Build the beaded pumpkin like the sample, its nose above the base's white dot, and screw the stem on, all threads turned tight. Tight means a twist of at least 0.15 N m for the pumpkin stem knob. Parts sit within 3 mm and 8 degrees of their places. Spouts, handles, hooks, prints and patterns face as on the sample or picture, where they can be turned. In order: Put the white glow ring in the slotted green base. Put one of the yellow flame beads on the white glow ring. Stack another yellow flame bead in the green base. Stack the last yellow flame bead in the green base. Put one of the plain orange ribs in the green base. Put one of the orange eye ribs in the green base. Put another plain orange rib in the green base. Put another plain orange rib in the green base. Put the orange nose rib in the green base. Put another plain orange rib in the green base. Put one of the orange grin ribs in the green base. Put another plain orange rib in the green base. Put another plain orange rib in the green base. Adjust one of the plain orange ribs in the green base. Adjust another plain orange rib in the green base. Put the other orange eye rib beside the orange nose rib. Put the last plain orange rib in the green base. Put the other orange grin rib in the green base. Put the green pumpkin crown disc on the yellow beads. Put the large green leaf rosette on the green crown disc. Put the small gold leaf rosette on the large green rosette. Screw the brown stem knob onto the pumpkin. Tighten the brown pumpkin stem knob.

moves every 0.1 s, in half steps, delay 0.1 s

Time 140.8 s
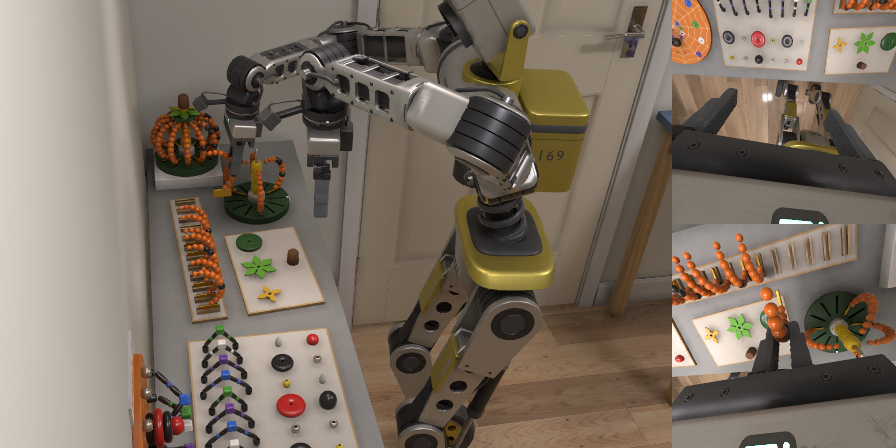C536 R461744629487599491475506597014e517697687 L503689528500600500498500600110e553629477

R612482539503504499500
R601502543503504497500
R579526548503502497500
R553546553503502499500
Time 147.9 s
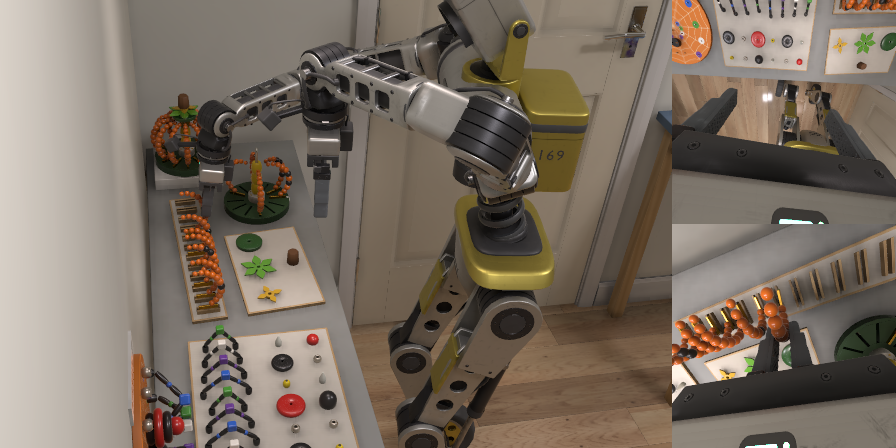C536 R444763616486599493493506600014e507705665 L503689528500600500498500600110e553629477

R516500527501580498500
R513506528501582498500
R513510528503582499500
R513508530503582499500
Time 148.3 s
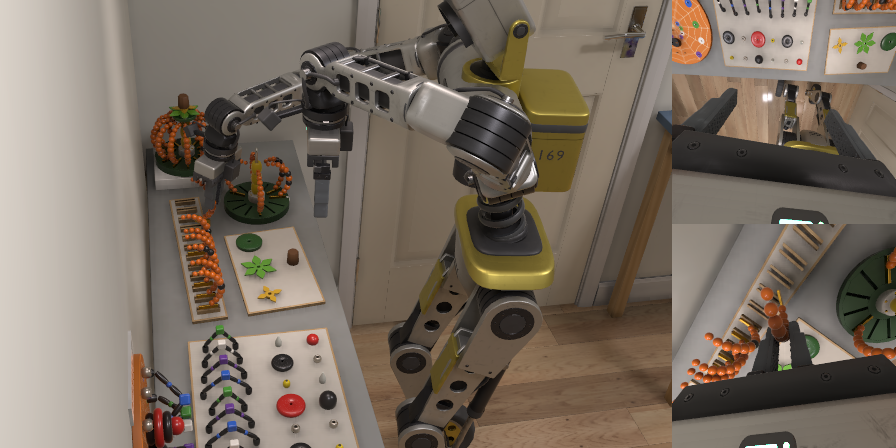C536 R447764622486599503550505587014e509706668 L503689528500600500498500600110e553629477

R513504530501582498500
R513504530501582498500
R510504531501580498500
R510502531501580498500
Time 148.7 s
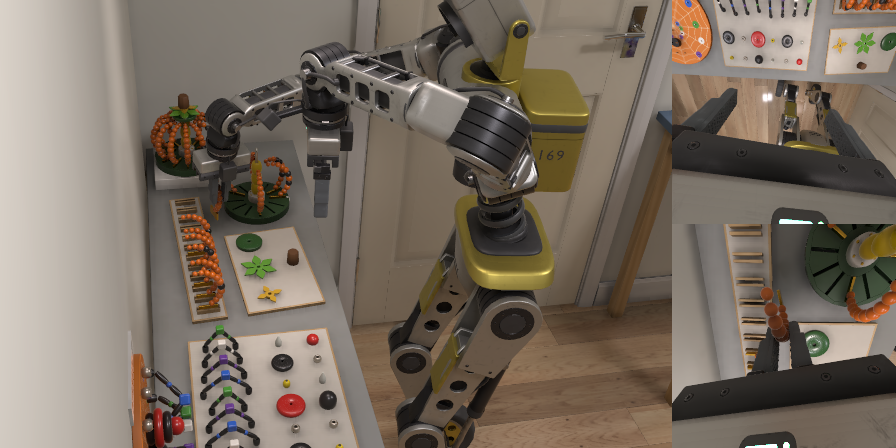C536 R450765628491599511591503542014e510708668 L503689528500600500498500600110e553629477

R510500531501582498500
R509500528502582496500
R509500528501580498500
R509500528499580497500
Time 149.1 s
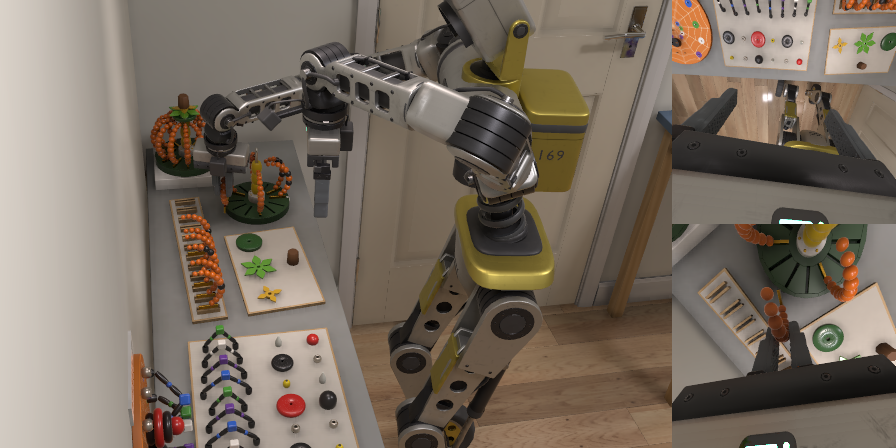C536 R452765635501599514598501482014e511710668 L503689528500600500498500600110e553629477

R510500531499580497500
R509500528499576497500
R507502528500556500500
R506504525500532500500
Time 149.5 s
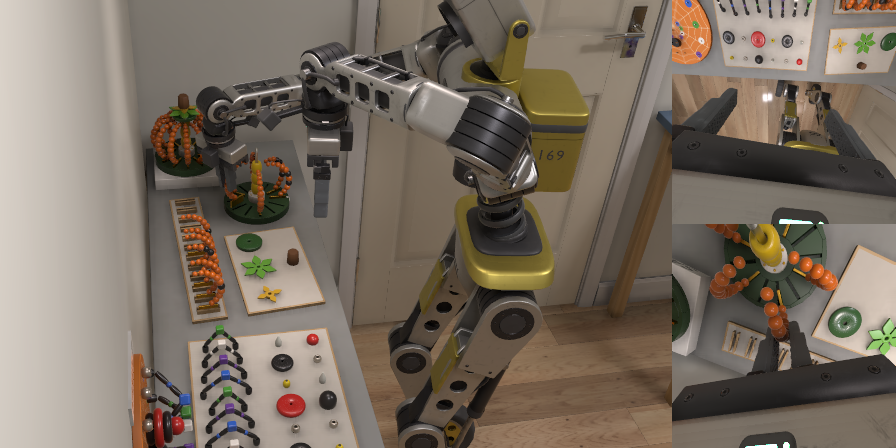C536 R453765641510599510573500432014e512711669 L503689528500600500498500600110e553629477

R504502515500514500500
hold
R498500499
hold
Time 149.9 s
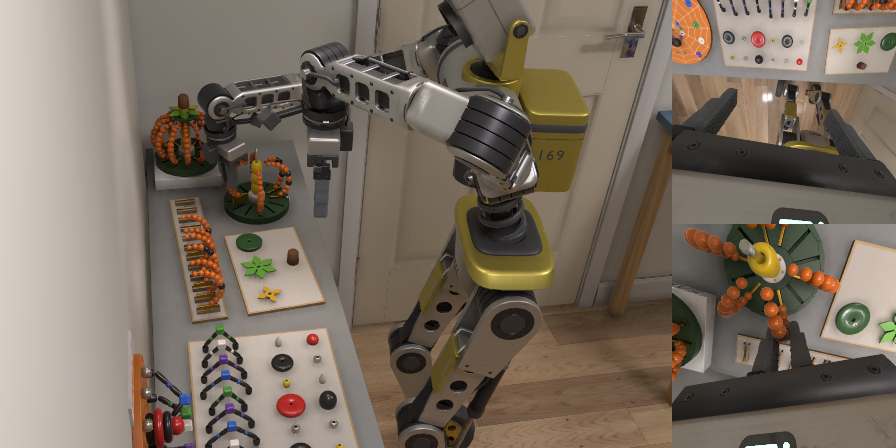C536 R454765644511599509566500425014e513712670 L503689528500600500498500600110e553629477

hold
R500506500
R497512501
R499518502
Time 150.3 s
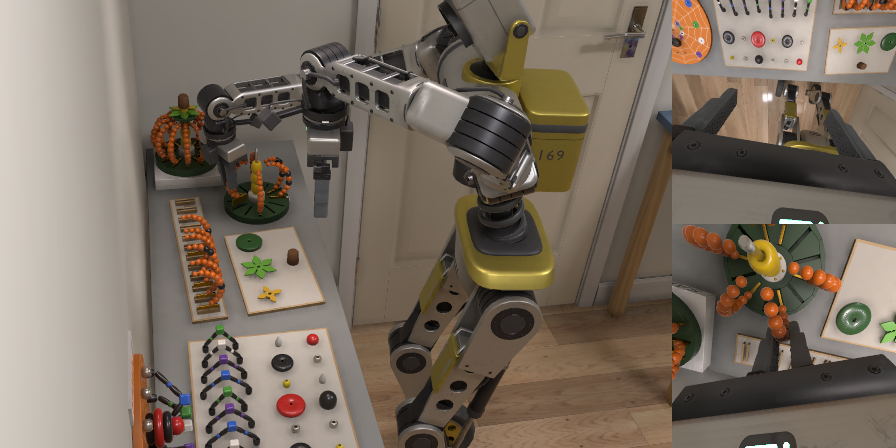C536 R454766644511599509566500425014e513712670 L503689528500600500498500600110e553629477

R500520500
R500520500
R500518500
hold
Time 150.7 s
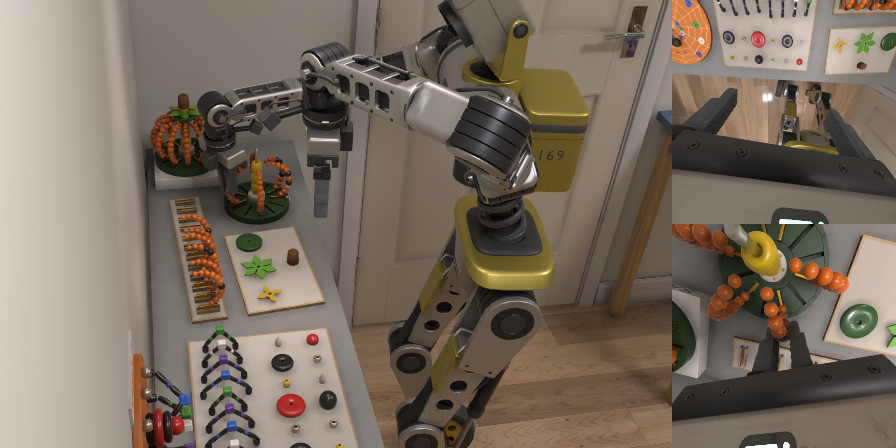C536 R454770644511599509566500425014e513713669 L503689528500600500498500600110e553629477

R500504500
hold
hold
R500500500500500500510
R500500500500500500509
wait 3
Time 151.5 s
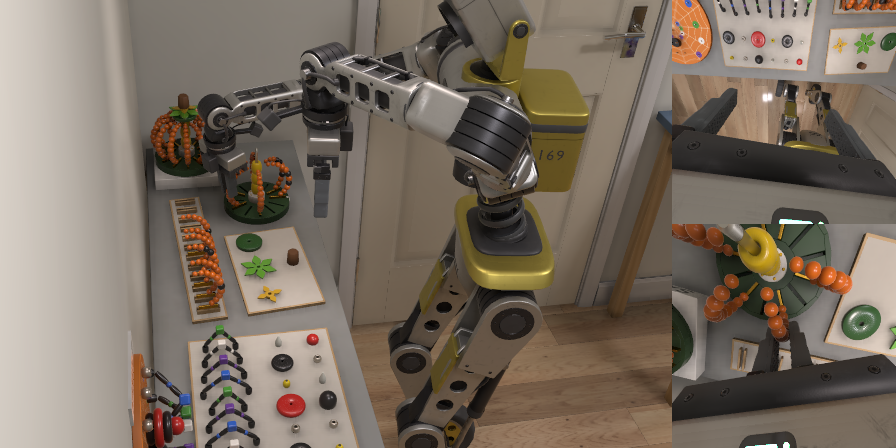C536 R454771644511599509566500425014e514713669 L503689528500600500498500600110e553629477

hold
hold
hold
R500496500
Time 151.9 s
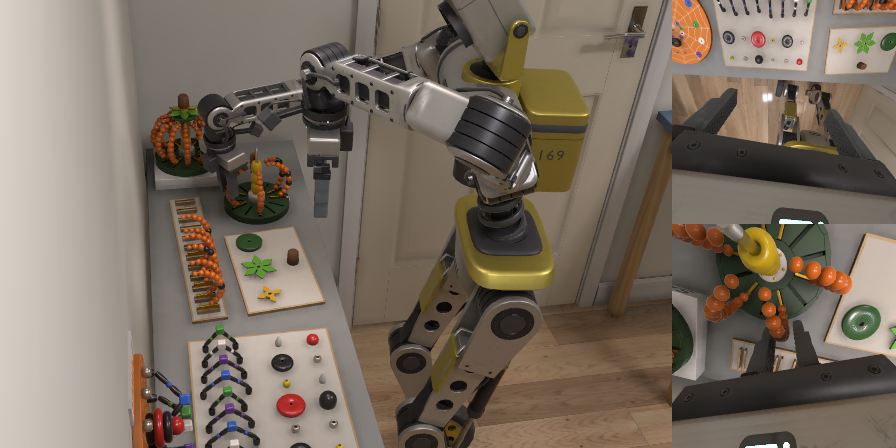C536 R454771644511599509566500425023e514713669 L503689528500600500498500600110e553629477

R500484500
R500470500
R500450500500498500500
R498432499500492500500
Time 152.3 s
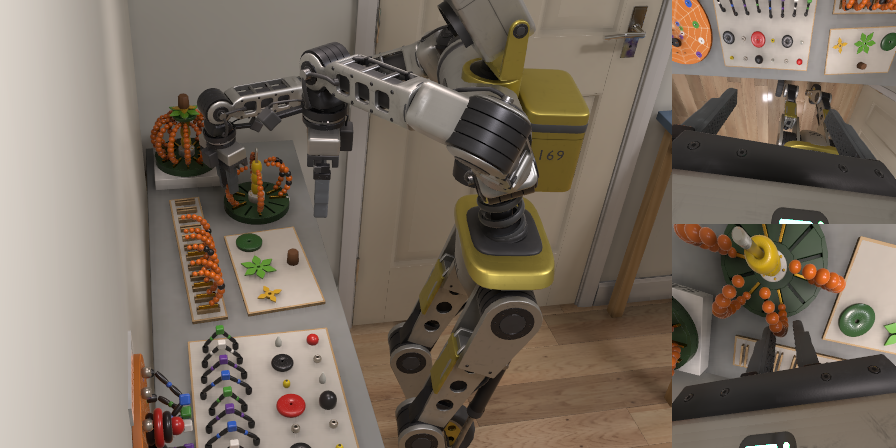C536 R454767644511599509567500425023e513712670 L503689528500600500498500600110e553629477

R497432501500470500500
R496440500500446500500
R495450497502432501500
R492456490501424503500
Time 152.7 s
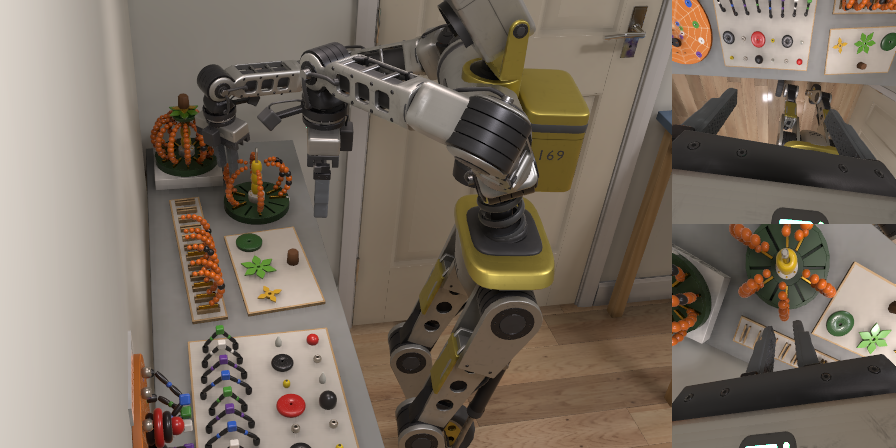C536 R453753644507599512585501447023e512707673 L503689528500600500498500600110e553629477

R490466480501420503500
R490478469502420501500
R490490460500420500500
R490500456499420502500
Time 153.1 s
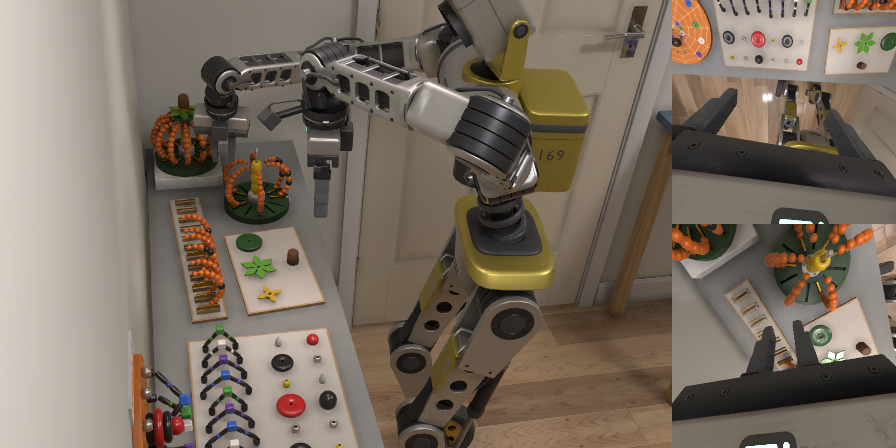C536 R451746639497599514600502504023e510702674 L503689528500600500498500600110e553629477

R492508455499422502500
R494512455499422502500
R492512455499420502500
R492514455497420501500
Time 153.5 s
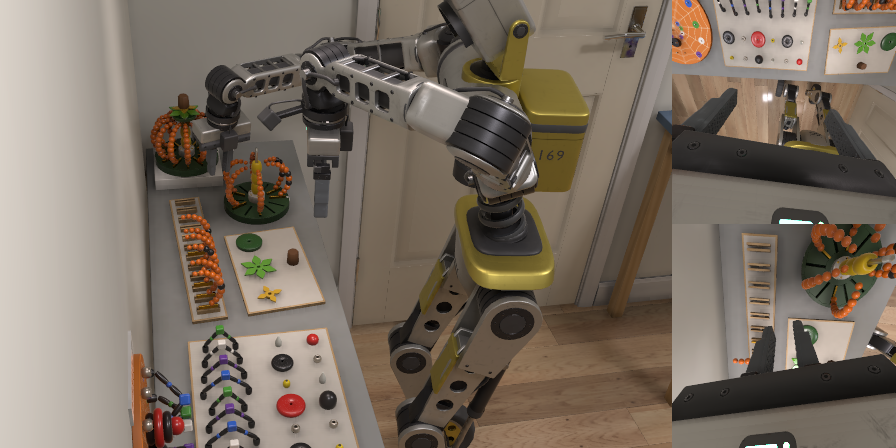C536 R449748629489599509580503559023e509701672 L503689528500600500498500600110e553629477

R495514454497420501500
R494514455497420501500
R494514455497420501500
R494516455497422501500
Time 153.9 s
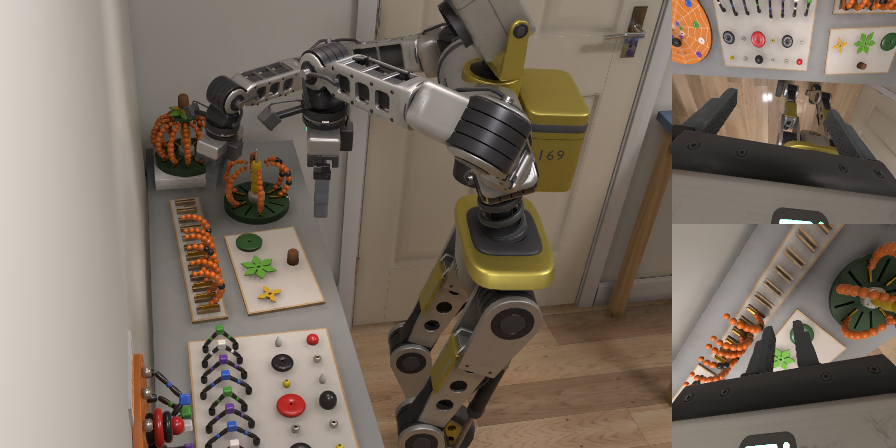C536 R448751620486599501539505592023e508701670 L503689528500600500498500600110e553629477

R493518453497424501500
R491518452497430501500
R492518461499452502500
R490514473500476500500
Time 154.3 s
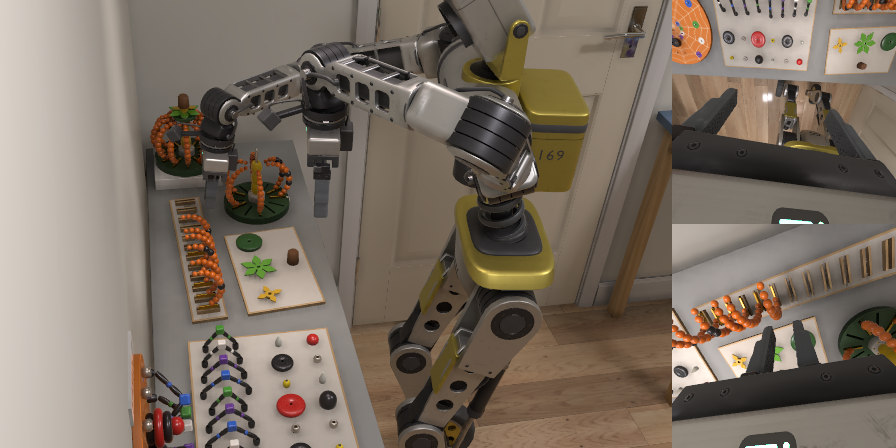C536 R447755609488599491480507598023e506701665 L503689528500600500498500600110e553629477

R492508488
R497502497500498500500
hold
hold
R501514498
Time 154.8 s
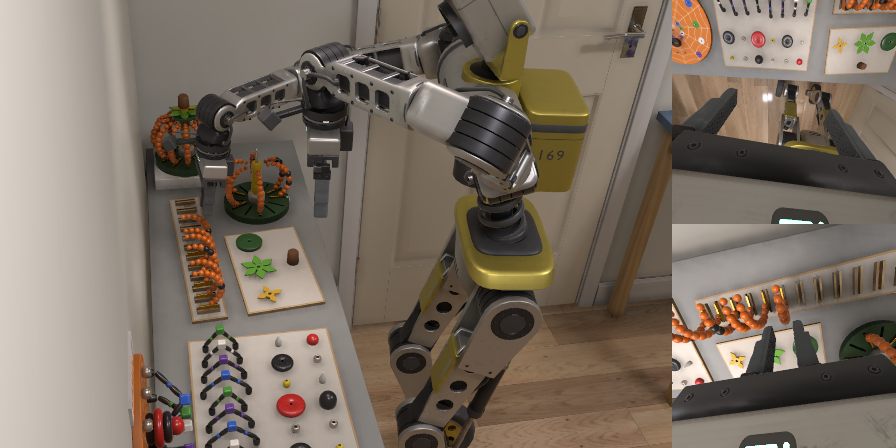C536 R446757607488599490473507596023e505702661 L503689528500600500498500600110e553629477

R502532496
R502550496
R502558496498500499500
R501552498
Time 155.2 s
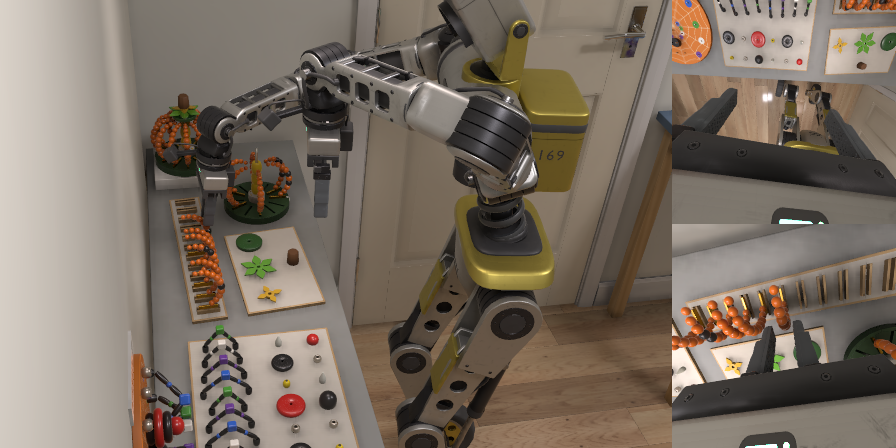C536 R446764606489599490473507596023e505704660 L503689528500600500498500600110e553629477

R500538500
R500518500
hold
R500500500
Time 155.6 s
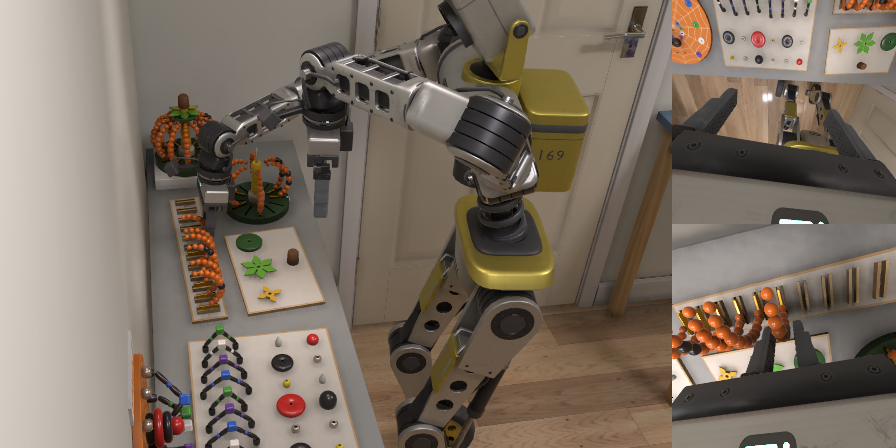C536 R446771606489599489474507596023e506707658 L503689528500600500498500600110e553629477

R500500500500500500477
hold
hold
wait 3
R499488502
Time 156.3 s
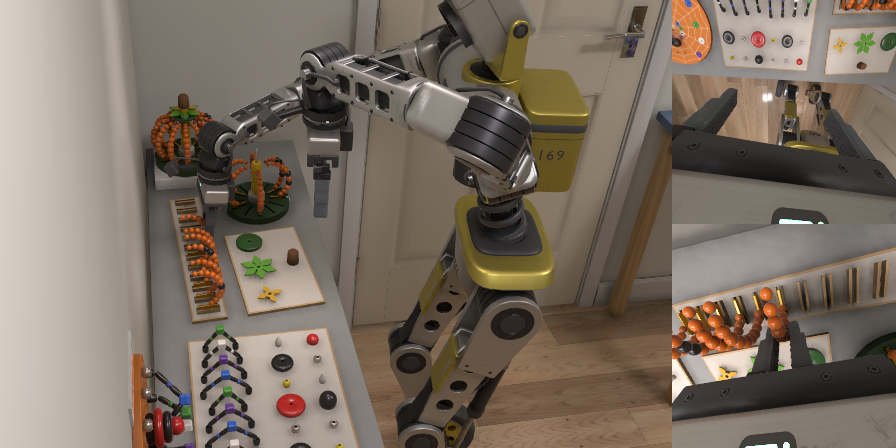C536 R446771606489599489474507596014e507707658 L503689528500600500498500600110e553629477

R499474502
R505460503500504500500
R517456506502508501500
R538462513502520501500
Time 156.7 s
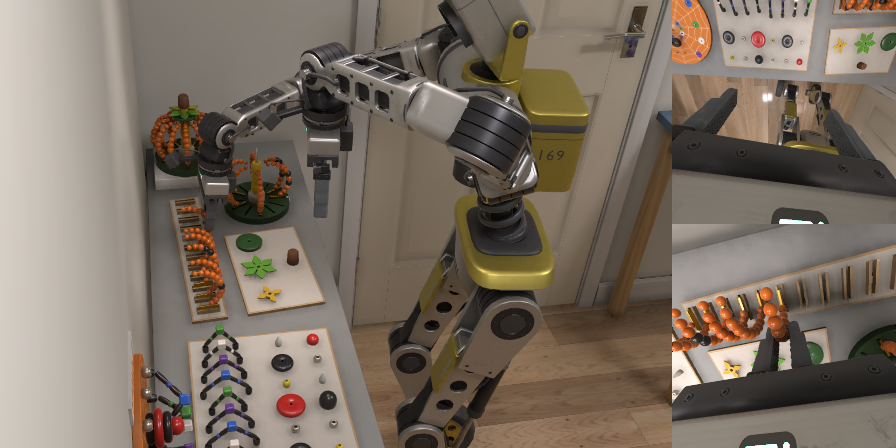C536 R447765606488599490475507597014e506706660 L503689528500600500498500600110e553629477

R559474521502534501500
R585490531503550499500e535520558
R603500539503562497500
R612506549505570498500
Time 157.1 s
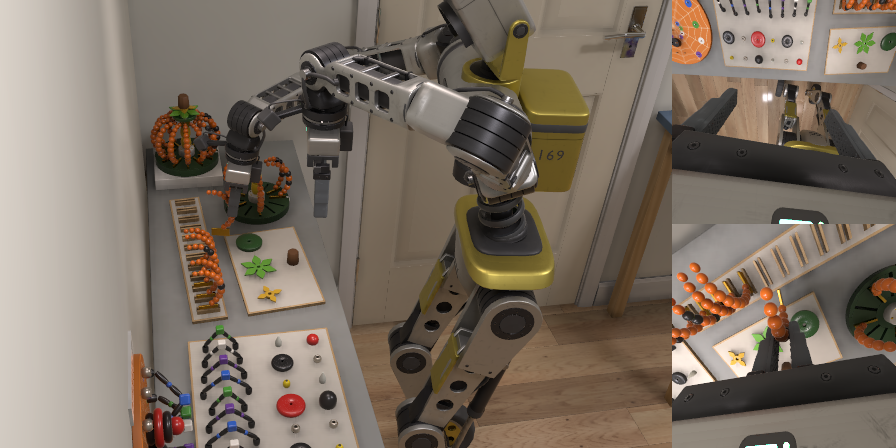C536 R462760612486599495505505600014e511707671 L503689528500600500498500600110e553629477

R611510556505572498500
R599512563503568497500
R581512568503560497500
R548510568502550496500
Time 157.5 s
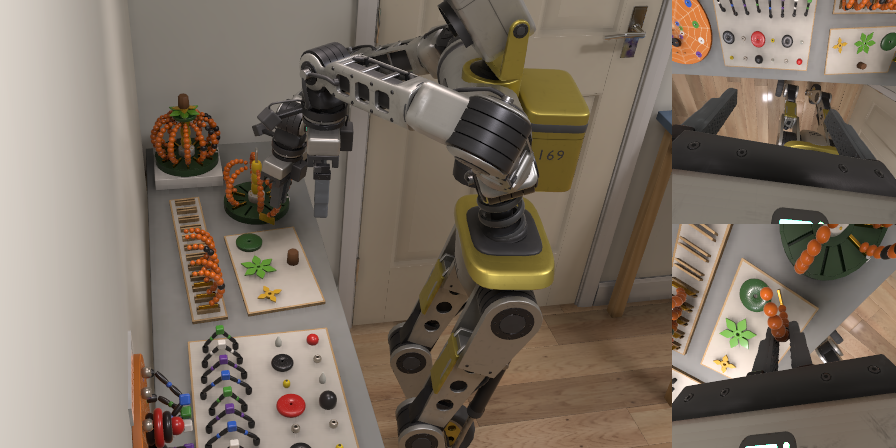C536 R484762625486599506553502585014e522711684 L503689528500600500498500600110e553629477

R516508565502540496500
R485508561502528496500
R464510554503518499500
R463510538
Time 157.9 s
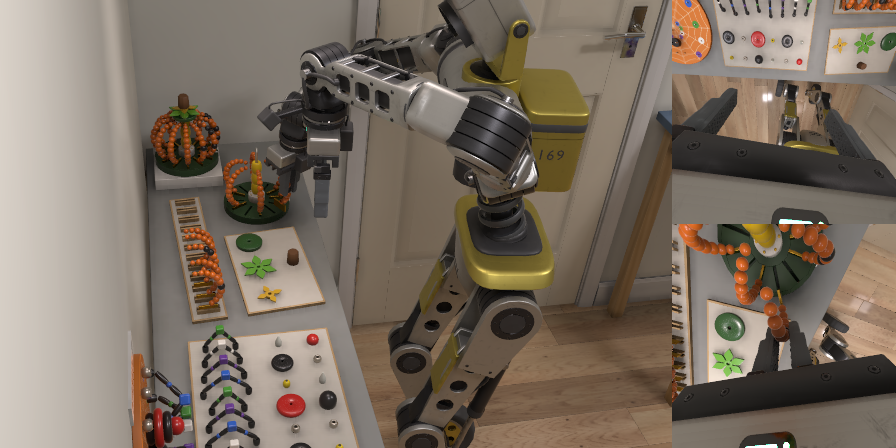C536 R485764638491599510573500568014e530710693 L503689528500600500498500600110e553629477

R470508521500502500500
R484504510
hold
hold
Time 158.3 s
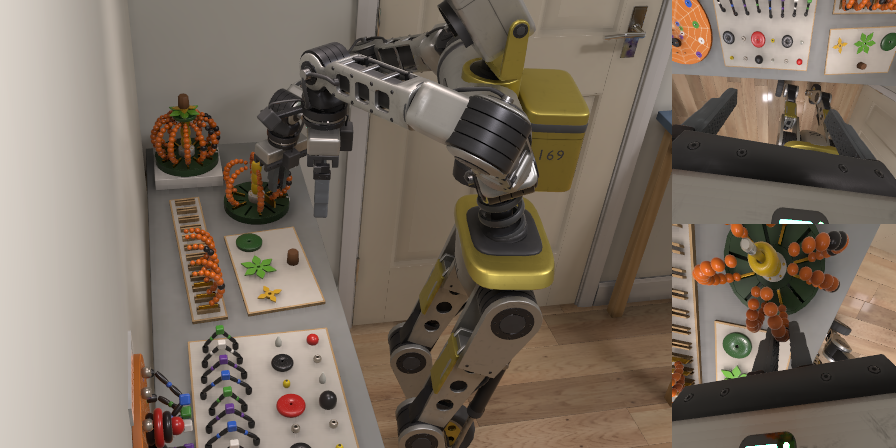C536 R480765643491599510575500566014e530709693 L503689528500600500498500600110e553629477

hold
R501506498
R499514497
R499518497
R500518500
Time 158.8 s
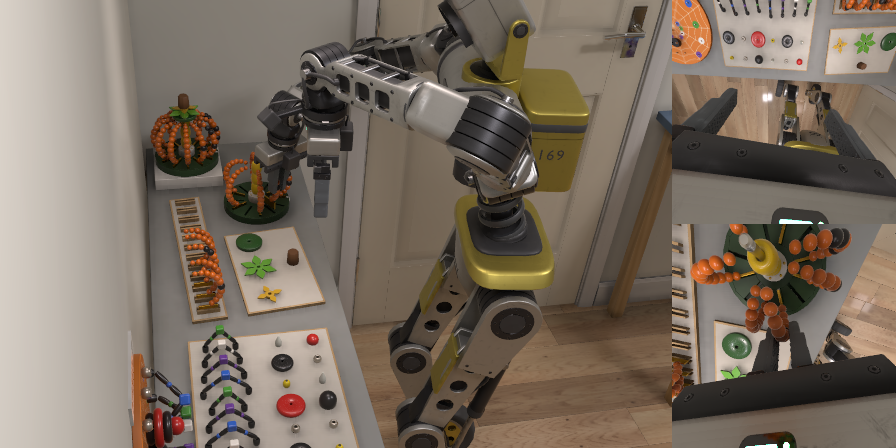C536 R480767642491599510575500566014e530710693 L503689528500600500498500600110e553629477

R500520500
R500518500
R500512500
hold
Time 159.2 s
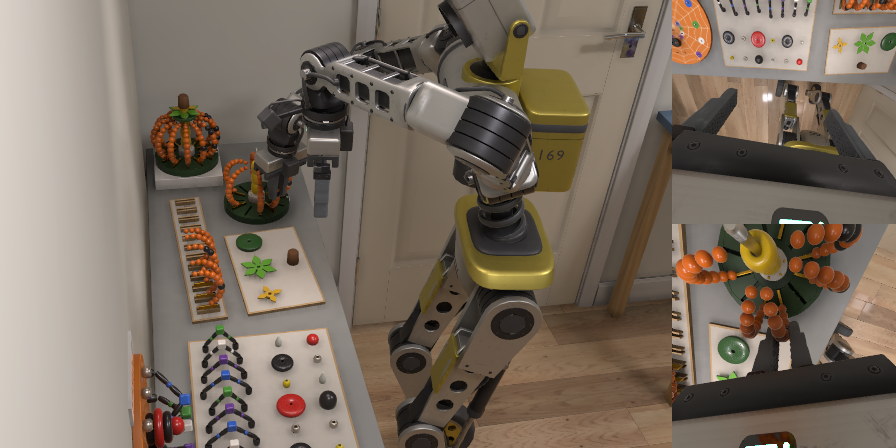C536 R480771642491599510575500566014e530711692 L503689528500600500498500600110e553629477

hold
hold
R500498500500500500510
R500498500500500500509
R500500500
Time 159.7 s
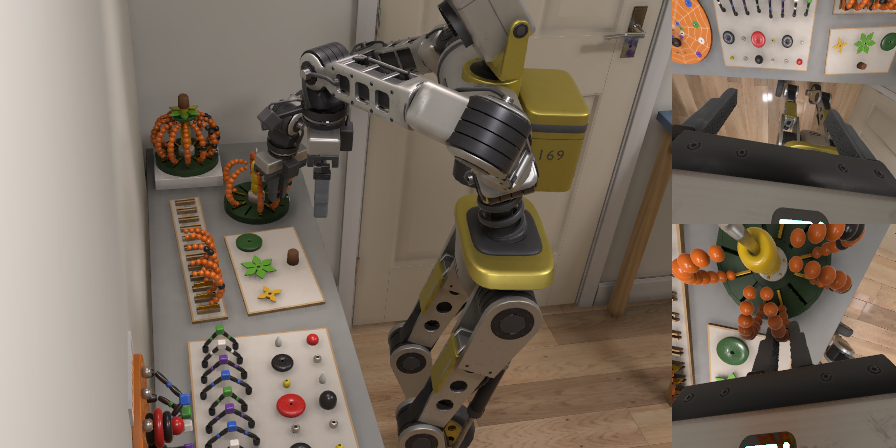C536 R480771642491599510575500566024e530711692 L503689528500600500498500600110e553629477

hold
R500494500
R500480500
R500458500
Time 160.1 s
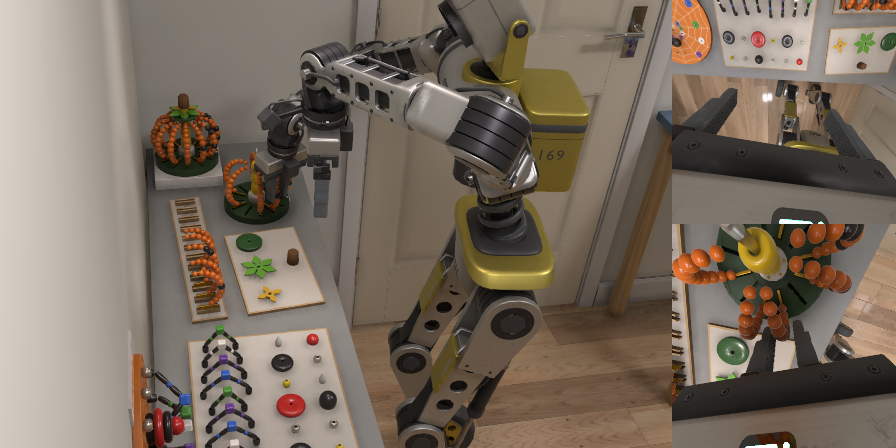C536 R480771642491599510575500566023e530711692 L503689528500600500498500600110e553629477

R500436500
R497428492500492500500
R491434481499482502500
R479450459497468501500
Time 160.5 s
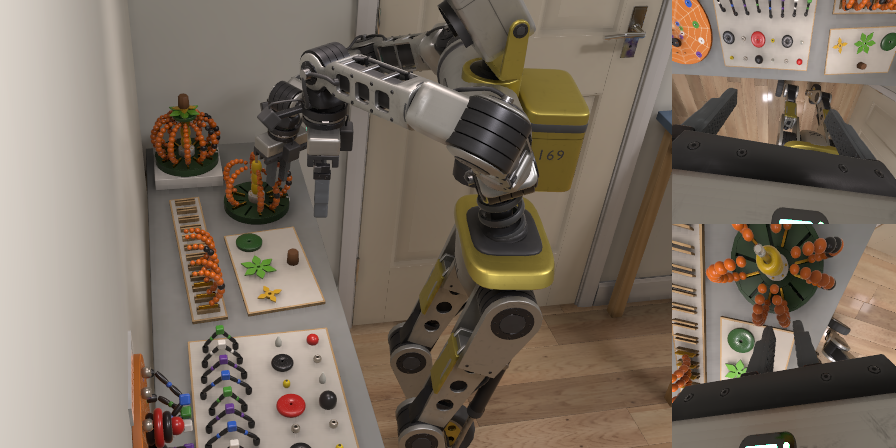C536 R480759642490599510573500568023e529707693 L503689528500600500498500600110e553629477

R464466435497452503500
R449482415495438502500
R438494401495428502500
R431504397492424503500
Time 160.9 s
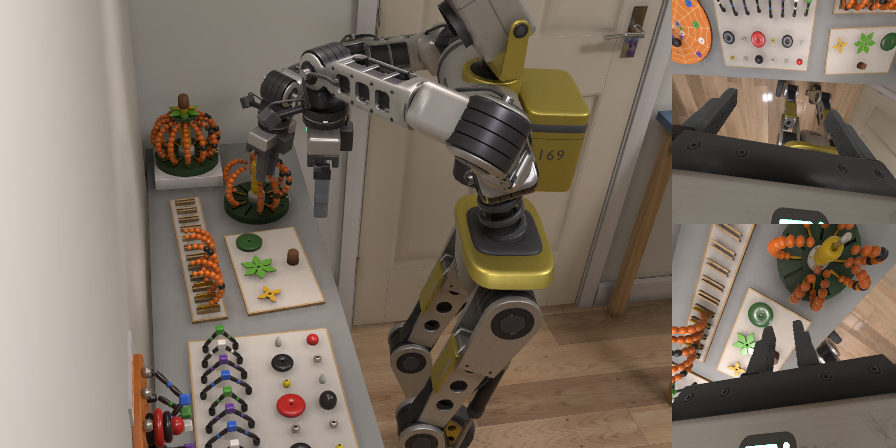C536 R473751629487599503546503589023e520706686 L503689528500600500498500600110e553629477

R428510398492422503500
R431516406493428501500
R440518419493442501500
R453518441495462502500
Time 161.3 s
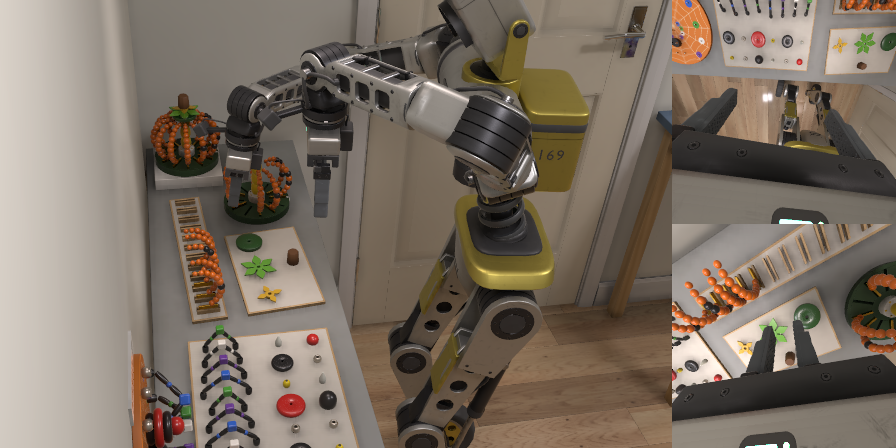C536 R458752607488599491492508599023e509705669 L503689528500600500498500600110e553629477

R468516463497480501500
R482512481
R493506492
hold
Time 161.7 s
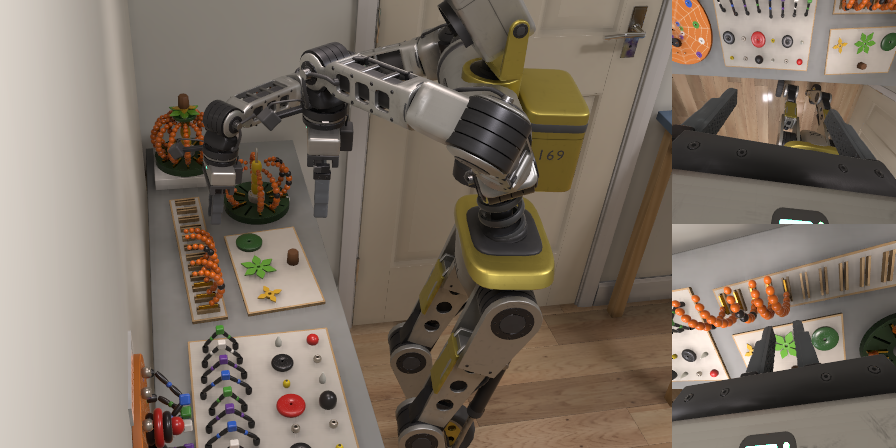C536 R451756597490599486473511596023e505704658 L503689528500600500498500600110e553629477

hold
hold
hold
R500508500
